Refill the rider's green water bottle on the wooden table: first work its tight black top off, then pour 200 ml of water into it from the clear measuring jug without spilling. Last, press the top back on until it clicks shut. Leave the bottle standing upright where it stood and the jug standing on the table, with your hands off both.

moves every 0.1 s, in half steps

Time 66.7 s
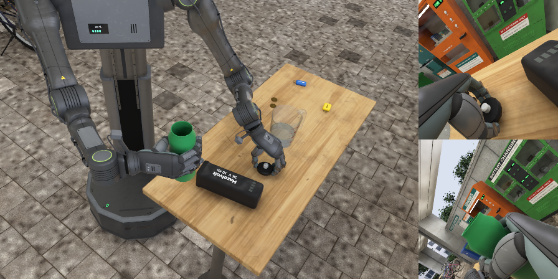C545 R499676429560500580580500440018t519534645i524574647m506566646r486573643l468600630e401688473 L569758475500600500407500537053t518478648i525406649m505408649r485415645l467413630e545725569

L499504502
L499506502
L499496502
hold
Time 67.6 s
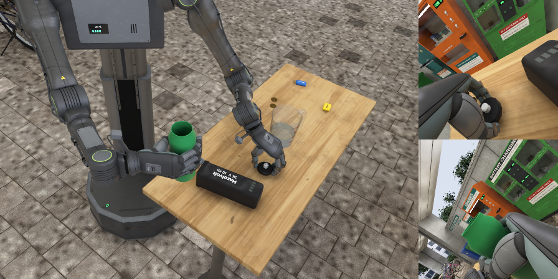C545 R499676429560500580580500440019t519534645i524575647m505567647r486573643l467602630e401688473 L569758475500600500407500537053t518478648i525406649m505407649r485415645l467413630e545725569

Lt491524500i500484500m500480502r501480502l503484498
Lt491530499i500480499m501480501r500480501l502482497
Lt494529497i501480497m501480499r499480499l499483496
Lt496526493i501483497m502479498r499480497l497483495
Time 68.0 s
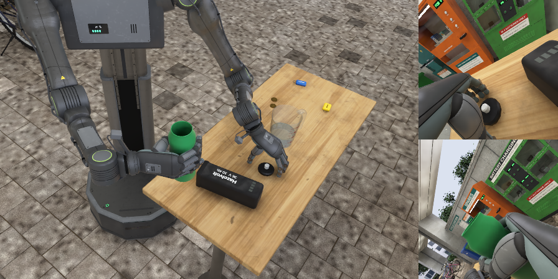C545 R499676429560500580580500440019t519534645i524575647m505567647r486573643l467602630e401688473 L569758475500600500407500537111t508510646i526381648m506381650r485387646l469392627e545725569

Lt497520493m501479497r499480496l497485495
Lt498511496i500492498m499482496r499483496l497488495
Rt501536487i500488497r500495499l500501500 Lt499503499i500493498m498487497r499488497l498492496
Lt500499500i500493498m498494499r499491498l499494497
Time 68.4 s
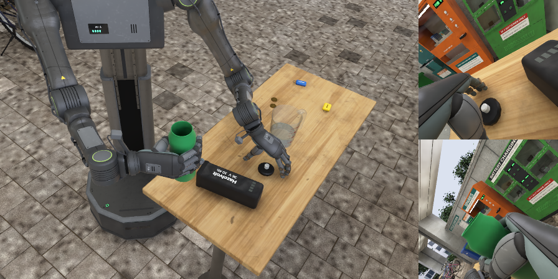C545 R499676429560500580580500440019t519534645i525575647m505567647r485574643l467603629e401688473 L569758475500600500407500537114t505524641i526369645m505359646r484366641l465376621e545725569

Li500494498r500494499
Li500494498r500496499l499497499
Ll499497499
Ll499496498
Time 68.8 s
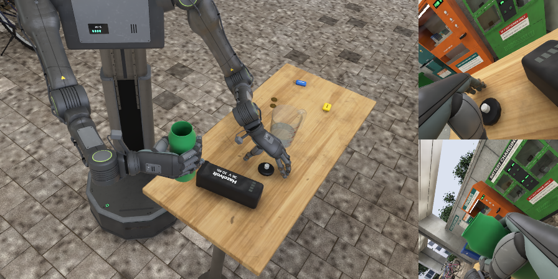C545 R499676429560500580580500440018t519534645i525575647m505567647r485574643l467603629e401688473 L569758475500600500407500537114t506524641i526363643m505359646r484361640l464371619e545725569

Li500499499
L497490503
L497478503
L496462501498496500500
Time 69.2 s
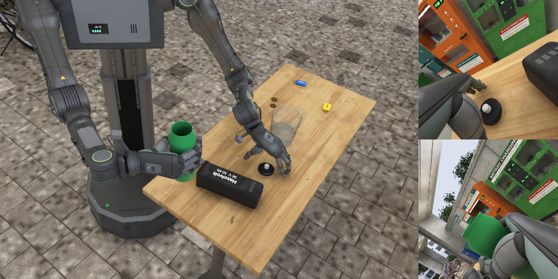C545 R499676429560500580580500440018t519534645i525575647m505567647r485574643l467603629e401688473 L569757475500600500407500537114t506524641i526366645m505359646r484361640l464369618e545725569

L496446501496492499500
L494444499489486498500
L492452500483478498500
L490468502477470499500
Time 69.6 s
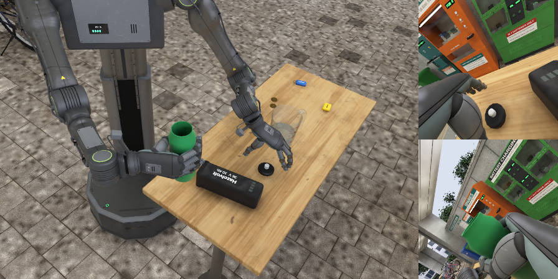C545 R499676429560500580580500440018t519534645i525575647m505567647r485574643l467603629e401688473 L569748475501600495405503530114t505524641i526367645m505359646r484361640l464369617e548723568

L487480505473466498500
L483486508473464498500
L478486509473464498500
L474488512473462500500
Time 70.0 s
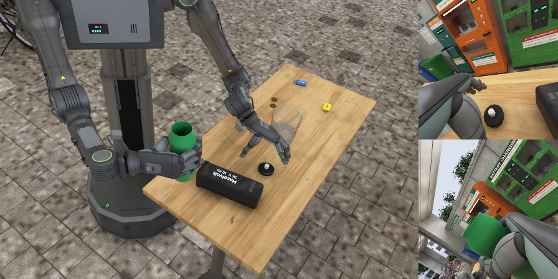C545 R499676429560500580580500440018t519534645i525575647m505567647r485574643l467603629e401688473 L566745475505597478400506506114t505524641i526367645m505359646r484361640l464369617e543727569

L469488518473462500500
L465490525473462500500
L458492533473462500500
L453496538474462502500
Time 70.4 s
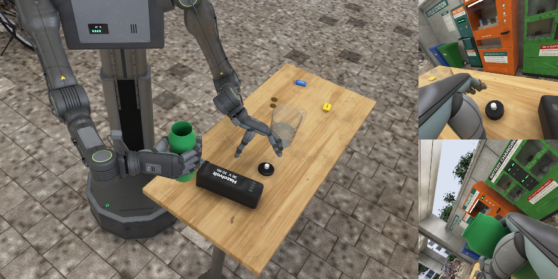C545 R499676429560500580580500440018t519534645i525575647m505567647r485574643l467603629e401688473 L561744478511593464402505482114t505524641i526367645m505359646r484361640l464369617e533732570

L450500547474462502500
L450502557474464502500
L452502567471464501500
L457502580471464501500
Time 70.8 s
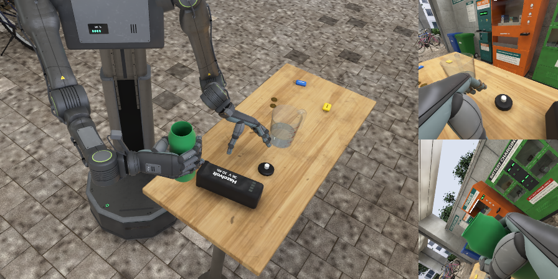C545 R499676429560500580580500440018t519534645i525575647m505567647r485574643l467603629e401688473 L553744487519586453408499461114t505524641i526367645m505359646r484361640l464369617e517738577

L464502591471464499500
L477500602472464496500
L490498611471466492500
L507496616472466486500
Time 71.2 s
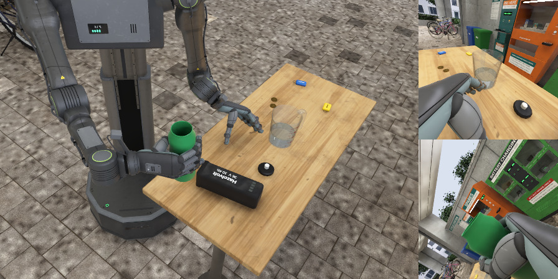C545 R499676429560500580580500440018t519534645i525575647m505567647r485574643l467603629e401687473 L550744502530578445417493445114t505524641i526367645m505359646r484361640l464369617e502741592

L521494616475468481500
L535490613476470475500
L546484606479472472500
Rt500536488i500489498m500493498r500495499l501500500 L550480597480472470500
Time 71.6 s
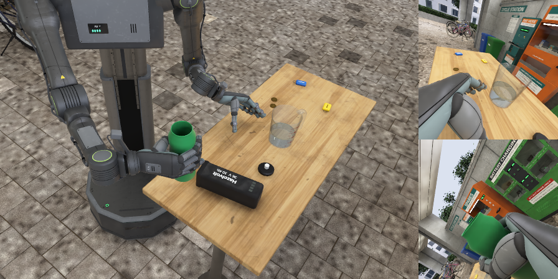C545 R499676429560500580580500440018t519534645i525575647m505567647r485574643l467603629e401687473 L558741523552562442428495430114t506524641i526367645m505359646r484361640l464369617e495737612

L551478584484474469500
L545482569487478472500
L534486549491484478500
L520490532494490485500
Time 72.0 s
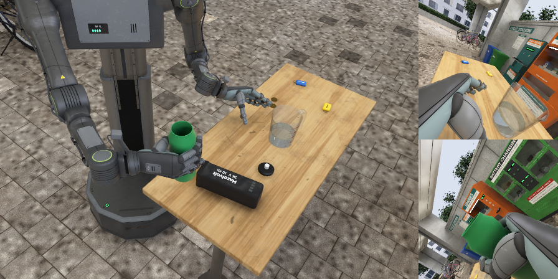C545 R499676429560500580580500440020t518534645i525576647m505567648r485574643l467604629e401687473 L566738534567549444437499423114t506524641i526367645m505359646r484361640l464369617e497732623

L508492517
hold
L499498502
hold
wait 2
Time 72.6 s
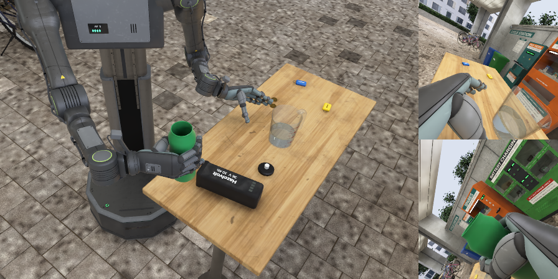C545 R499676429560500580580500440020t518534645i525576647m505567648r485574643l467604629e401687473 L567738536569547445438500422114t506524641i526367645m505359646r484361640l464369617e497732625

L512502489
L527506475500498500500
L548514460
L562520448500496500500
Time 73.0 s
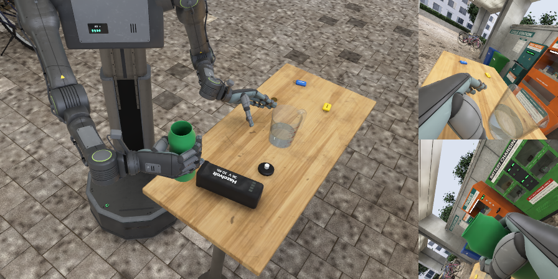C545 R499676429560500580580500440020t518534645i525576647m505567648r485574643l467604629e401687473 L573739531570547446439500421114t505524641i526367645m505359646r484361640l464369617e504732621

Rt502537487i500488497l499500500 L569522445
L568520447
L559514455
L549508464
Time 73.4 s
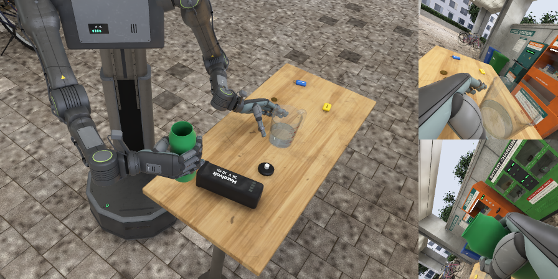C545 R500676429560500580580500440019t518534645i525575647m505567648r485574643l466604629e401687473 L583743523570547447440500420114t505524641i526367645m505359646r484361640l464369617e520731612

L537502473
L526500481
L516498488
hold
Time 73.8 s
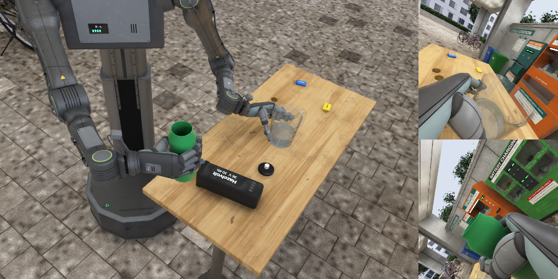C545 R499676429560500580580500440019t518534645i525575647m505567648r485574643l467604629e401688473 L589744518570547447440500420114t506524641i526367645m505359646r484361640l464369617e527730608

hold
Li501492496
Li502492496
Li502492496
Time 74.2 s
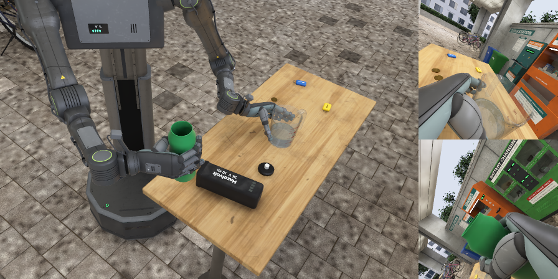C545 R499676429560500580580500440019t518534645i525575647m505567648r485574643l467604629e401687473 L589744518570547447440500420114t506524641i527362642m505359646r484361640l464369617e527730608

Lt512481507i498517507m500520503r501517505l503510506
Lt512479507i498520508m500522503r501519505l503511507
hold
Lt504496502i499504501r501506501
